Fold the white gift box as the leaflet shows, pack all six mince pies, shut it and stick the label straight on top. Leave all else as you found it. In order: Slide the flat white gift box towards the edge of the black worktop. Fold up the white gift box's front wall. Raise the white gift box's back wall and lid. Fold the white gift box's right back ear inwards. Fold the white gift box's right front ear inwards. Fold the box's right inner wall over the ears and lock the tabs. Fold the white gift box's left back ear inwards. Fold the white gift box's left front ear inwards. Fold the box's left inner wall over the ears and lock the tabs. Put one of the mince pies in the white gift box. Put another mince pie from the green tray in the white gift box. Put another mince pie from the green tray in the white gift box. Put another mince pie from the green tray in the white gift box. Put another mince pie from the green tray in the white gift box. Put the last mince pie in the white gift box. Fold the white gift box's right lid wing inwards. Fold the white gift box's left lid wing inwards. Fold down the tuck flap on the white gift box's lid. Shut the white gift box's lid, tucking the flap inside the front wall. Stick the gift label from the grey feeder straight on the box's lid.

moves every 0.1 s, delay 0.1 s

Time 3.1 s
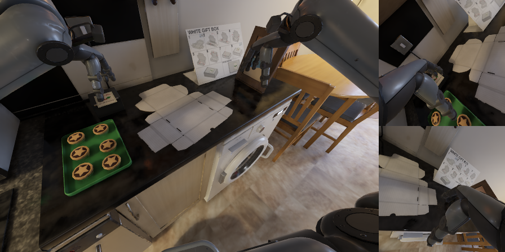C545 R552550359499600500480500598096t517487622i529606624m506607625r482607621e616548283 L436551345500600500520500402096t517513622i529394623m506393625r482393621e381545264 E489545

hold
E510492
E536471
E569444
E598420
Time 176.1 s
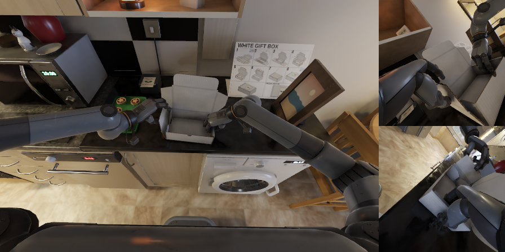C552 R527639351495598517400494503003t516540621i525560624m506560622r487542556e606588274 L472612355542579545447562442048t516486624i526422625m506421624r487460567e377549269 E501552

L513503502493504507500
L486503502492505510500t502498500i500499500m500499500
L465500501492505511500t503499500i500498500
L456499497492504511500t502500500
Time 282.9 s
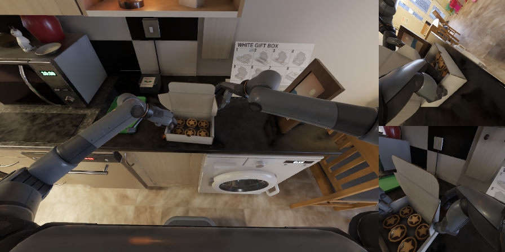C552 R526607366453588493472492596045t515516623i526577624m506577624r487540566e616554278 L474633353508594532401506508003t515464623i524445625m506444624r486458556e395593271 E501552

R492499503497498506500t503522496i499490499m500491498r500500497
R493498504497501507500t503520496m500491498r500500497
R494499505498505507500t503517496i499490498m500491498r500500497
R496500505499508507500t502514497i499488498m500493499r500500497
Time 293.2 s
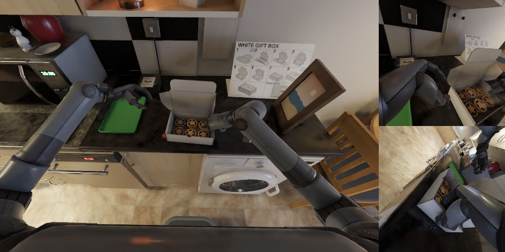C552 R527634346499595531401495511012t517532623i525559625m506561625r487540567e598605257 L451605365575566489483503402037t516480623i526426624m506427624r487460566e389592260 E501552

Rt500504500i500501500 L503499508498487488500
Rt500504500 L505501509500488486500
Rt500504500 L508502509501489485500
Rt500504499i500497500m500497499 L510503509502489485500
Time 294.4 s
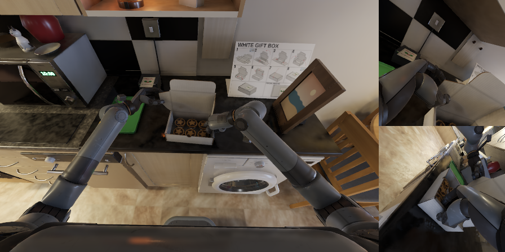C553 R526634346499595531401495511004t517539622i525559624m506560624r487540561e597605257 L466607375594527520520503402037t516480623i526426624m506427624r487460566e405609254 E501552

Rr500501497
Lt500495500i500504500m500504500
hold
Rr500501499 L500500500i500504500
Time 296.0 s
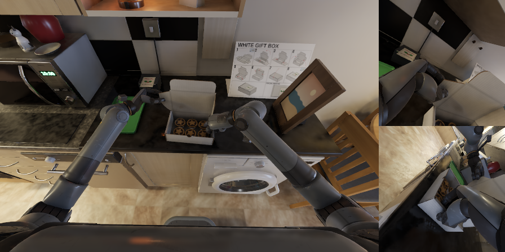C552 R527634346499595531401495511004t517539622i525559624m506559624r487542557e598605257 L467607375594527520520503402006t517466623i524443625m506442624r487460566e405609254 E501552

Lt500496500m500504500
Lt501496499i500503499m500502499
Lt502484494i499508496m500507496r500500498
Lt504473488i499513494m500512493r500500497
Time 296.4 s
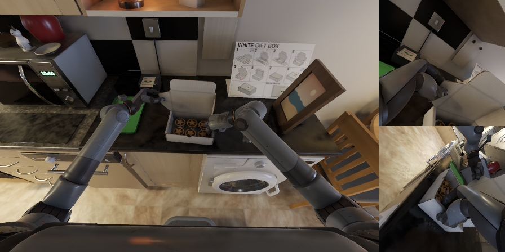C552 R527634346499595531401495511004t517539622i525559624m506559624r487542557e598605257 L467607375594527520520503402001t517464624i524447625m506445625r487460566e405609254 E501552

Lt504471485i499515493m500513492
Lt504471486i499516493m500514492r500500497
Lr500500497
Lr500500497
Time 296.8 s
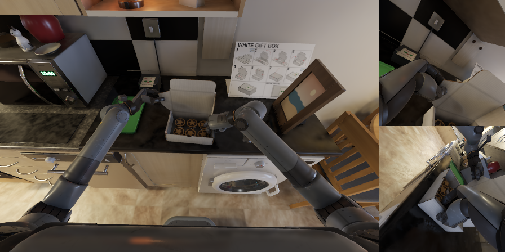C552 R527634346499595531401495511004t517539622i525559624m506559624r487542557e597605257 L467607375594527520520503402000t516461623i524448624m506446624r487460562e405609254 E501552

Lr500500497
hold
Lt505472486r500499498
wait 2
Lr500499498
hold
R500498498
R500497497
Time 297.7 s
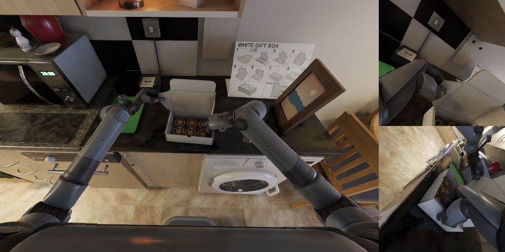C552 R527634346499595531401495511004t517539622i525559624m506559624r487542557e597605257 L467607375594527520520503402000t516461623i524448625m506446624r487458557e405609254 E501552

R500498498
hold
hold
hold
R500502500
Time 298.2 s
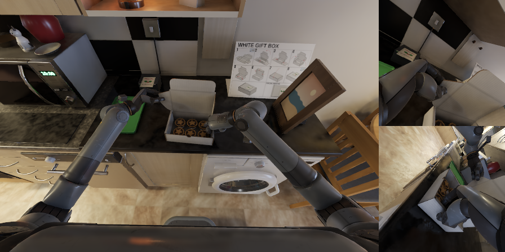C553 R527634345499595531401495511004t517539622i525559624m506560624r487542557e598605257 L467607375594527520520503402000t516461622i524448625m506446624r487458556e405609254 E501552

R500505500
R500507499
R500508499500500500500
R501510499
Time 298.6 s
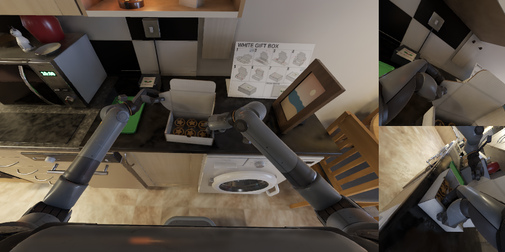C552 R526635345499595532401495511003t516539622i525559624m506560624r487542557e598605257 L467607375594527520520503402000t516461622i524448625m506446624r487458556e405609254 E501552

R501511499
Rt506526488i499485494m500486493r500501499
Rt505527487
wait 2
R501511500
R501512500 Le510507499
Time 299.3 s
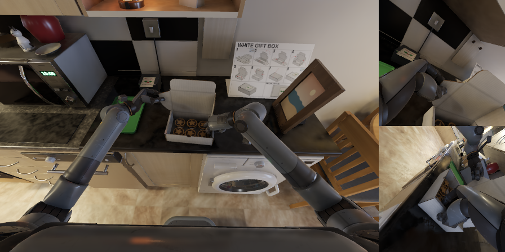C552 R526635346498595533401494511003t516539622i525559624m506559624r486543556e598606257 L467607375594527520520503402000t516461622i524448625m506446624r487458556e405609255 E501552

R501513499 Le521513498
Le527515498
Le529514499
Le529512500
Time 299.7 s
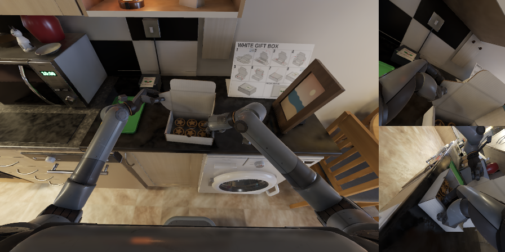C552 R526635346498594533401494511003t516539622i525559624m506559624r486543556e598606257 L467607375594527520520503402000t516461622i524448625m506446624r487458556e413614254 E501552

Le520508500
hold
R501513500
hold
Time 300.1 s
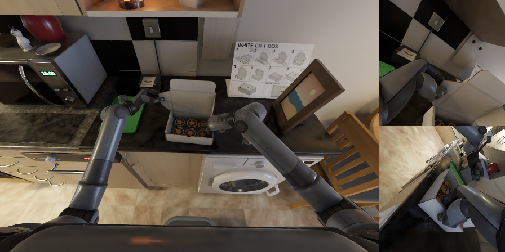C552 R526635346498594533401494511003t516539622i525559624m506559624r486543556e598606257 L467607375594527520520503402000t516461622i524448625m506446624r487458556e421617254 E501552

Lt506472487i499517492m500514493r500499500
hold
Le487495500
Le470487501
Le461481502
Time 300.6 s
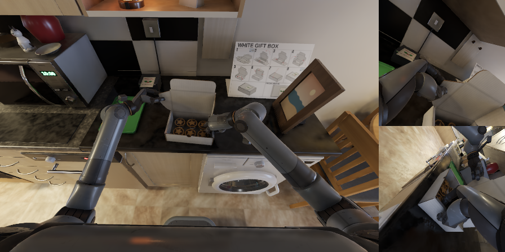C552 R526635346498594533401494511003t516539622i525559624m506559624r486543556e597606257 L467607375594527520520503402000t516461623i524448624m506447624r486457556e419617254 E501552

Le460478504
Le463475505
Le466473506
L500501502e470472508
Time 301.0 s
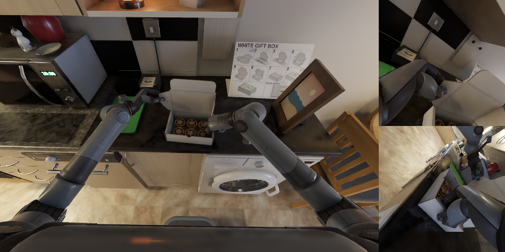C552 R526635346498594533401494511003t516539622i525559624m506559624r486543556e598606257 L467607375594527520520503402000t516461623i524448624m506447624r486457556e403608255 E501552

L499502502e474473508
L499502502499500500500e478474508
Le482476508
Le486479507
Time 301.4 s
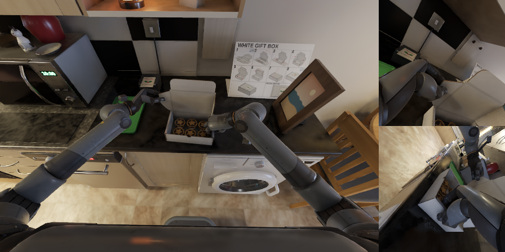C552 R526635346498594533401494511003t516539622i525559624m506559624r486543556e598606257 L467607375594527520520503402000t517461623i524448624m506447624r486457556e391596259 E501552

Le490483506
Le493487505
Le495490504
Le496493503
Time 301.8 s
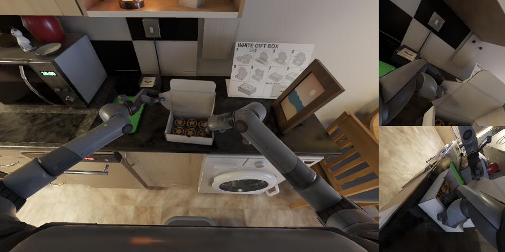C552 R526635346498594533401494511003t516539622i525559624m506559624r486543556e598606257 L467607375594527520520503402000t517461623i524448624m506447624r486457556e387588262 E501552

L499501502e497495502
Le498496501
hold
hold
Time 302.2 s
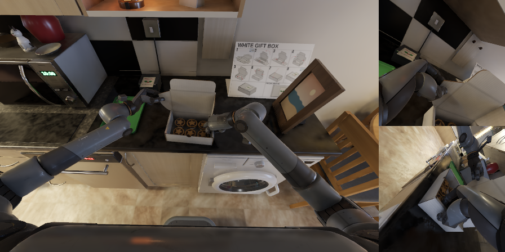C552 R526635346498594533401494511003t516539622i525559624m506559624r486543556e598606257 L467607375594527520520503402000t517461623i524448624m506447624r486457556e386586263 E501552

hold
L500501501500498500500e502504499
L501500497499492499500e509521486
L503500492499485499500e519540472
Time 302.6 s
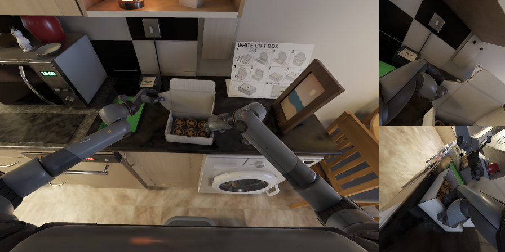C552 R526635346498594533401494511003t516539622i525559624m506560624r486543556e598606257 L467607375593528522522503403000t517461623i524448624m506447624r486457556e386587263 E501552

L504499490500481499500e529549466
L505498490500480499500
L506499491500480499500
L506500491500481499500
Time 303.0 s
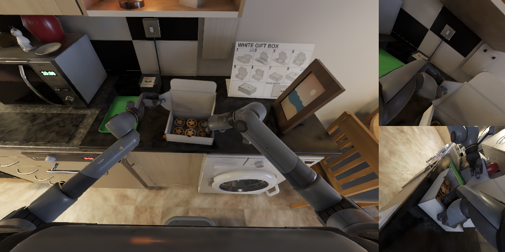C552 R526635346498594533401494511003t516539622i525559624m506559623r486543556e598606257 L468606371584527547548502412000t516461623i524448624m506447624r486457556e397604250 E501552

L507501491500481499500
L509501491500480499500
L511501493499480499500e557519482
L512501494499481499500t504478490i499512494m500511494e541510491
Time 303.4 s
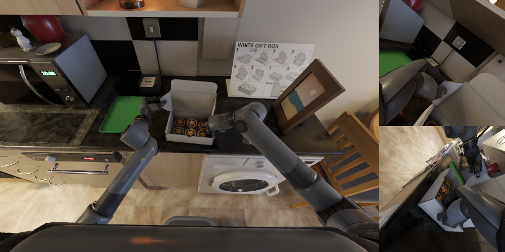C552 R527635346499594533401495511003t516539622i525559624m506559623r486543556e598606257 L470606367567526569572501430000t516461623i524448624m506446624r486457556e421619238 E501552

L510502496500486499500t501492497i500504498m500504498e525505497
L508502499500491499500t500501500i500499500m500499500e514503500
L505502501499495500500t500501500i500499500m500499500
Lt500502500i500499500m500499500
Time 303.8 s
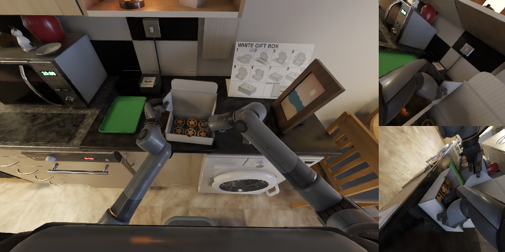C552 R527635346499594533401495511003t516539622i525558624m506559623r486543556e598606257 L472606365553525581584501445000t516462623i524446625m506445625r486457556e433622236 E501552

Lt500503500i500499500m500499500
L502502502500502500500t500503500i500499499m500498499
L501501502499505500500t500508500i501490499m500492499r500501504
L499501502498510501500t501513501i502484500m500485499r500501505
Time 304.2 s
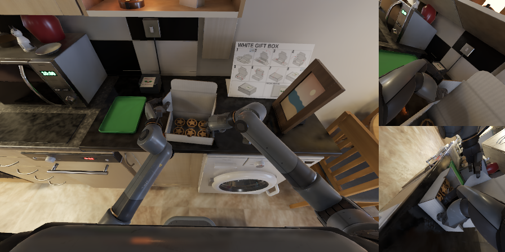C552 R527635346498594533401494511003t516539622i525559624m506559623r486543556e598606257 L472606365554526580583501444007t516465623i524443625m506441625r486457557e434622236 E501552

L496500503498515502500t501510501i502483499m500486499r500501505
L495500503497518503500i501490499m500491499r500501505
L494501503497518503500i500499500m500496499r500501505e446479513
L494501503497518503500t500504500i500500501m500496500r500501504e444472516
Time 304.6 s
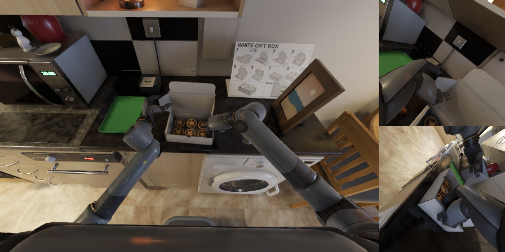C552 R526635346498594533401494511003t516539622i525559624m506559623r486543556e598606257 L471606365569530565568502427034t517476624i526426624m506425624r487459564e420619239 E501552

R502514500 L493501505497518505500t500506500i500498501m500498501
L492500506496518507500m500500501
L490500507496518508500m500502501
L489500508496517509500
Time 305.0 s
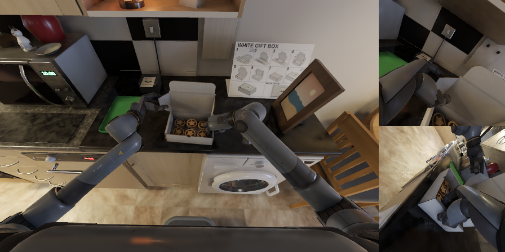C552 R526635346498594533401494511003t516539622i525559624m506559623r486543556e598606257 L469606366582538543546503411041t517481624i526424625m506423624r487460566e396604247 E501552

L489501509496517509500
L490500510496517509500t500501500i500499500m500499500
L490500511497516510500
L491500512498514511500t500501500
